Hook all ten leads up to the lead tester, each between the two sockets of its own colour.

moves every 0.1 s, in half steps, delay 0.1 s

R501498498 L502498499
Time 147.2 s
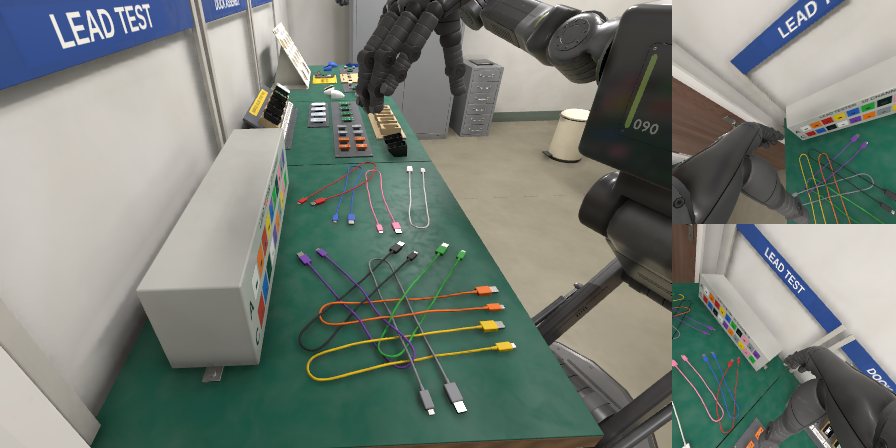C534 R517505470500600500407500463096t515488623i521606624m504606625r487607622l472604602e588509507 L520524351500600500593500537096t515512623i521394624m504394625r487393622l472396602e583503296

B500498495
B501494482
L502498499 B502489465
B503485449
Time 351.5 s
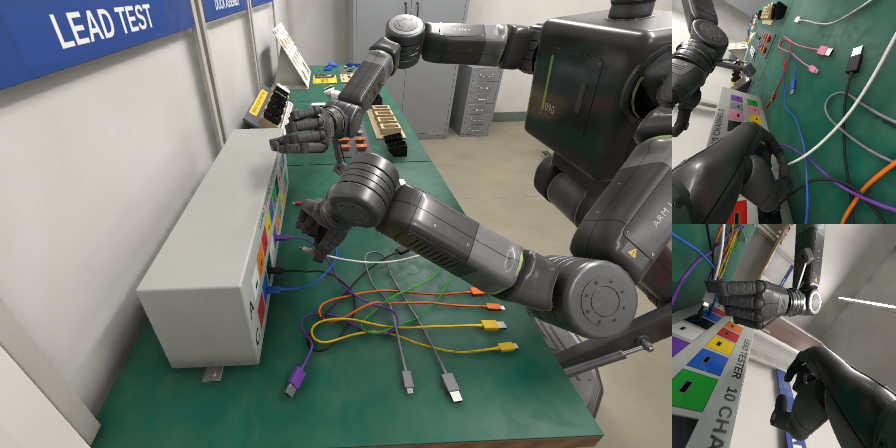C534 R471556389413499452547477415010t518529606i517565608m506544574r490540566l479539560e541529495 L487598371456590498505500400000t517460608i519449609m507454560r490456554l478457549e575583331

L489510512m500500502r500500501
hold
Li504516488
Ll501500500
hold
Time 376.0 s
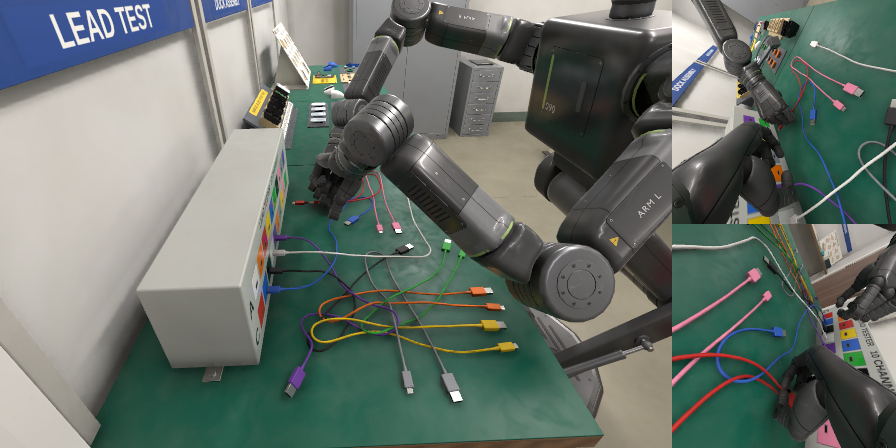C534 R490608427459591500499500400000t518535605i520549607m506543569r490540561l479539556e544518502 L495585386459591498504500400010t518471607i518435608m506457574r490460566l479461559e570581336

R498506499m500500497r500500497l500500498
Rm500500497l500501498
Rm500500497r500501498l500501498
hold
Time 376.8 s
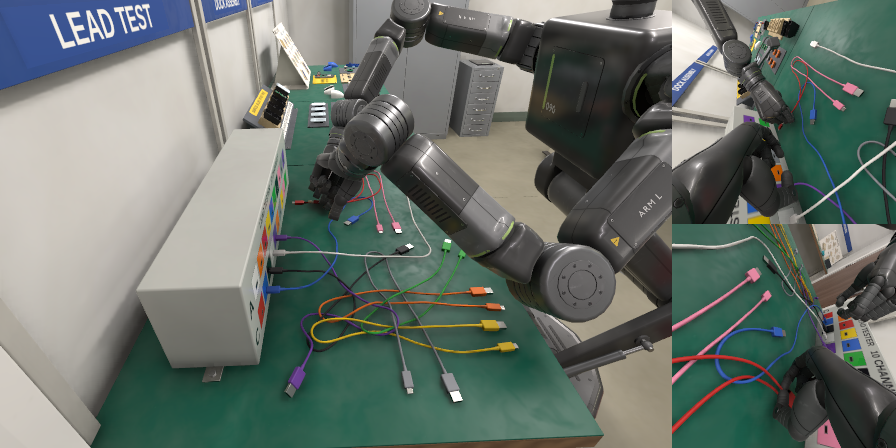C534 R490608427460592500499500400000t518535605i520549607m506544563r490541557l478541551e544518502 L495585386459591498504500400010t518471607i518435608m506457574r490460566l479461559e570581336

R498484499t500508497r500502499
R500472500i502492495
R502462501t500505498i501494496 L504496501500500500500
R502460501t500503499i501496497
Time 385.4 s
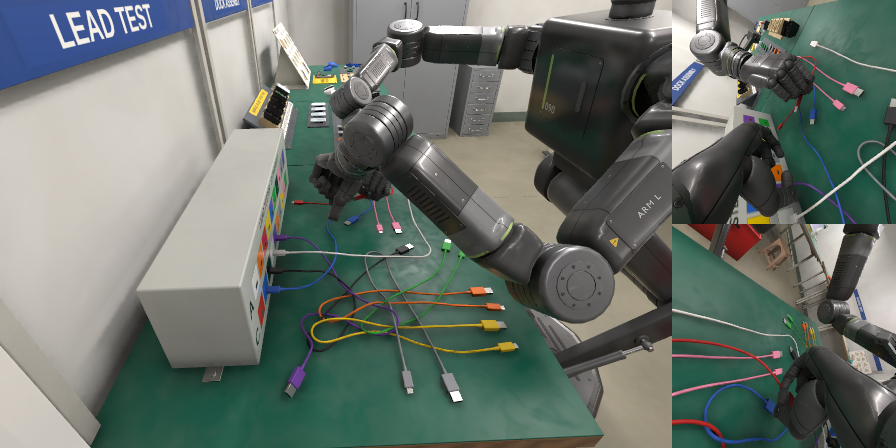C534 R515597413473591469575500434000t518537606i520548607m507545563r489543556l478542551e543533507 L494585385459591498504500400010t518471607i518435608m506457574r490460566l479461559e570581335

R540496486500464500500e492506473
R540498486500464500500e493502471
R539498490500464500500
R538500495500466500500
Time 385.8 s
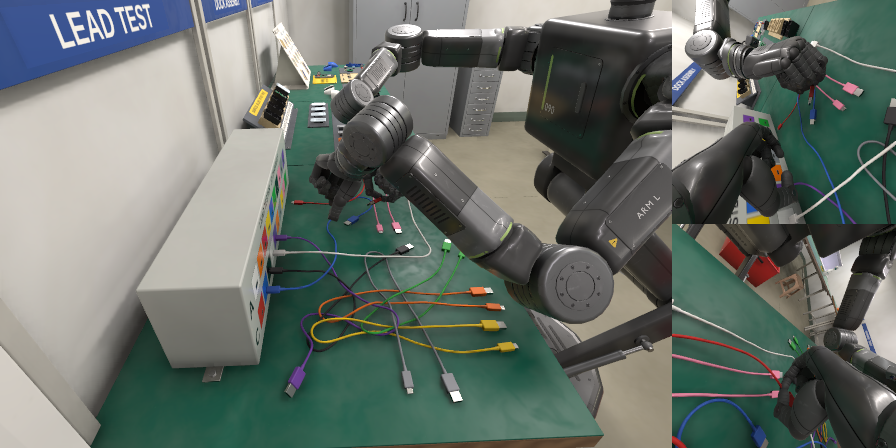C534 R523596410482591463590500455000t518537606i520548607m507545563r489543556l478542551e542534502 L494585385459591498504500400010t518471607i518435608m506457574r490460566l479461559e570581335

R537502499500466500500
R536502502500466500500
R537502504500468500500
R537502504500468500500e496500480
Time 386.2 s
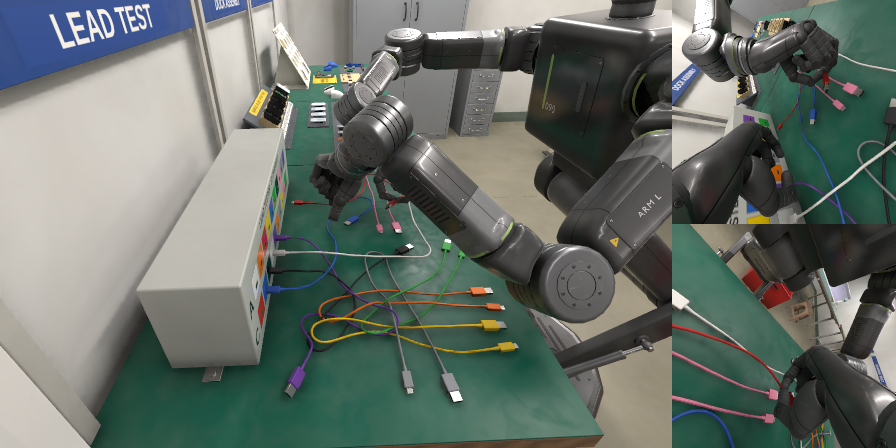C534 R530597409491591460598500478000t518537606i520548607m507545563r489543556l478542551e541536498 L494585385459591499504500400010t518471607i518435608m506457574r490460566l479461559e570581336

R537502505500466500500
R537504505502466499500
R537504505502466499500
R537504504500468500500
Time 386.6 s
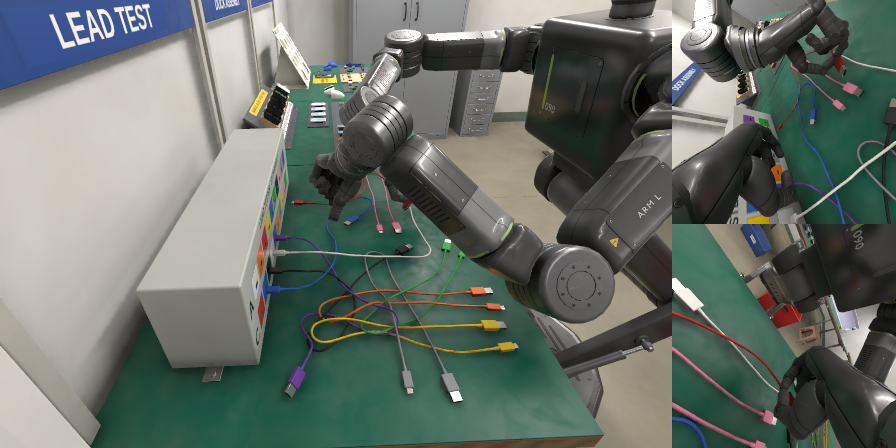C534 R538598410501591459600500501000t518537606i520548607m507545563r489543556l478542551e541537495 L494585385459591499504500400010t518471607i518435608m506457574r490460566l479461559e570581336

R535502506500468500500e498500480
R535504506500468500500e498498480
R533506505500472500500e498500480
R526516505500476500500
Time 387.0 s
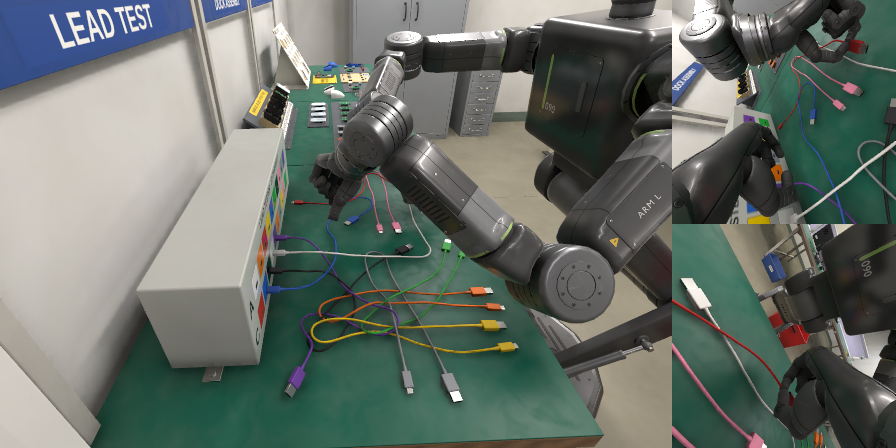C534 R545599411510591461597500523000t518537606i520548607m507545563r489543556l478542551e540537491 L494585385459591499504500400010t518471607i518435608m506457574r490460566l479461559e570581336

R520522504500482500500
R514528504500486500500
R509528503500490500500
R507526502
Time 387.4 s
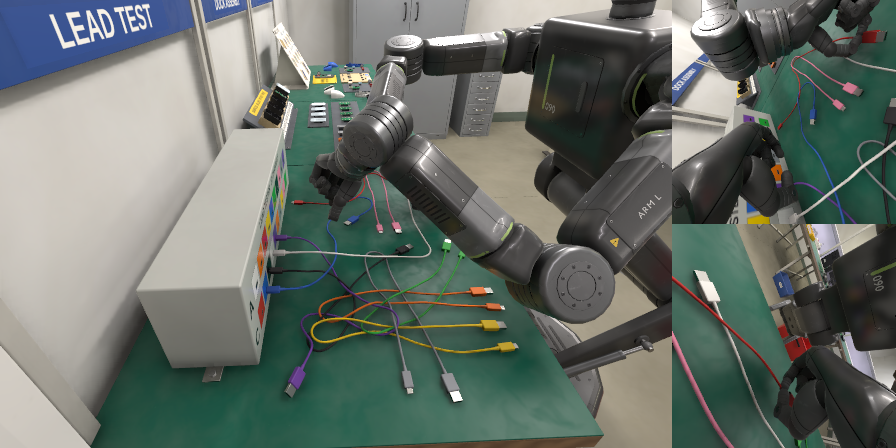C534 R549603411515591462593500536000t518537606i520548607m507545563r489543556l478542551e540539488 L494585385459591499504500400010t518471607i518435608m506457574r490460566l479461559e570581336

R505522503
hold
hold
R501500502t502517491i504484488
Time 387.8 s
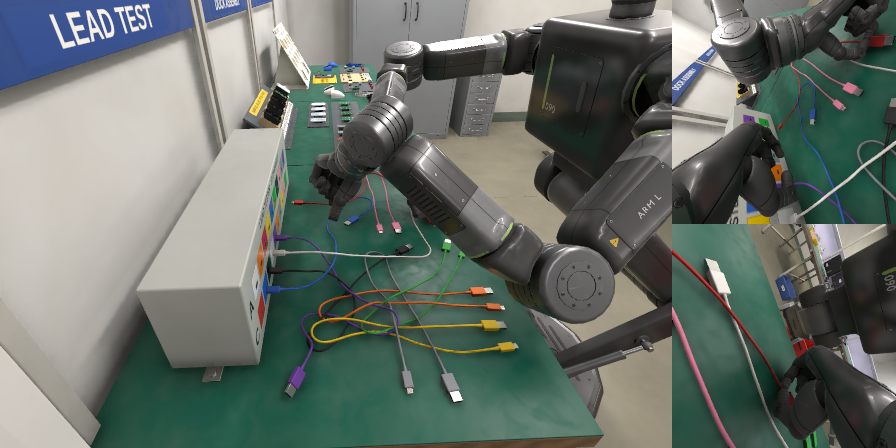C534 R550608412516591463592499538000t518537605i520548607m507545563r489543556l478542551e541542487 L494585385459591499504500400010t518471607i518435608m506457574r490460566l479461559e570581336

hold
Rt503519488i505482485
Rt503522485i505480481
Rt504525482i506478478
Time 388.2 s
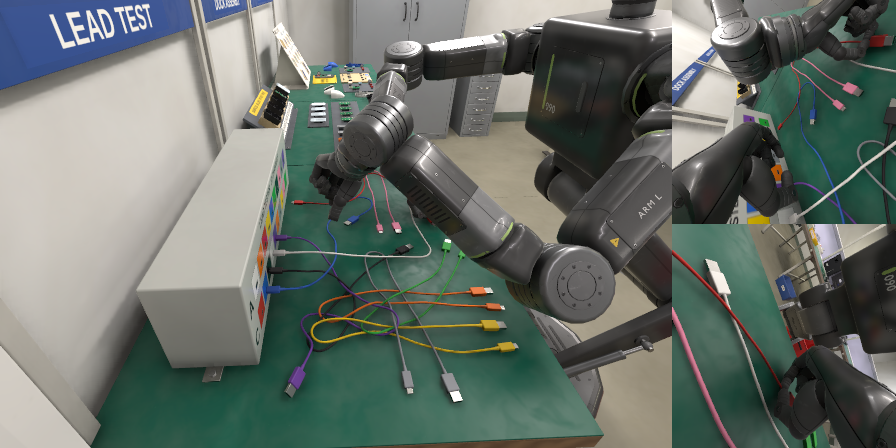C534 R550608412516591463592500538000t517537606i520549607m507545563r489543556l478542551e541542487 L494585385459591499504500400010t518471607i518435608m506457574r490460566l479461559e570581336

Rt505527480i507476476
Ri506477477r500501499
Rt505525482i506478479 Lt499498500i500502500
Rt504519487i504484485m500500502r500500501l501499501 Lt499498499i500503499
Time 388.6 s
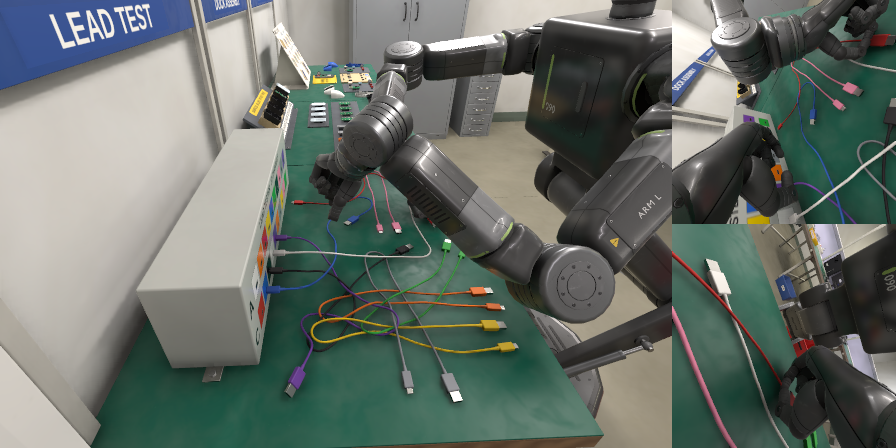C534 R550608412516591463592500538000t517539605i520548607m507545563r489543556l478542551e541542487 L494585385459591499504500400010t518471607i518435608m506457574r490460566l479461559e570581336

Rt502505497i501500496m500500504r501497504l501499503 Lt500491496i501508496m500500498r500500498l500500498
Rt501493501i498514501m500499509r500498506l501497506 Lt500499500i500501500m501500500r500500501l501500500
Rt501489503i498517502m500500506l501498507 Lt501495498i501506498m500500499r500500499l500500499
Rt502488503i497516502m500500506r500500503 Lt500503502i499498502m500500501r500500501l500500501
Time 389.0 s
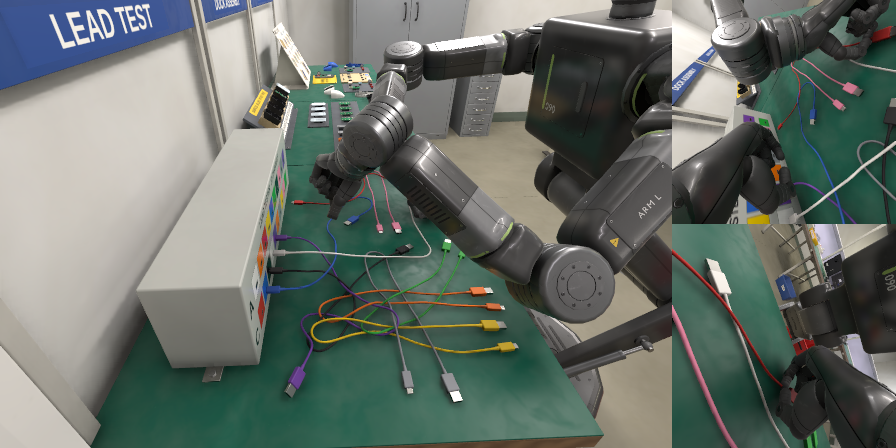C534 R550608412516591463592500538000t516538605i520553606m507544567r490541560l478540554e541542487 L494585385459591499504500400002t517465605i518440606m506457573r490460565l479461558e570581336

Rt500494501i497511501m500500504r500500502l500500503 Lt500502501
Ri498507500r500500502
Rt500499500i499503500r500499503 Li500499500
Rt501505498i501494498m500500499r500499501l501500499
